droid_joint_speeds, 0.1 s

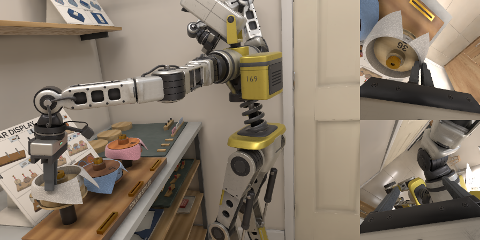R joints 163 20 -139 117 -4 108 144, 175 -161 393, -72 -24 -64, -69 19 70, 110. L joints 91 110 -88 53 88 -80 -13, 133 795 173, 11 17 -98, -70 72 4, 7. Torso joints 453. Base. Camera -537 1057 467, 63 -73 -26, -77 -63 -11

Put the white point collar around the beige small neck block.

[0.00, -0.01, 0.00, 0.00, 0.00, 0.00, 0.00, 0.00, 0.05, -0.01, -0.20, -0.03, 0.08, 0.13, -0.02, 1.00, 0.000, 0.000, 0.000, 0.00]
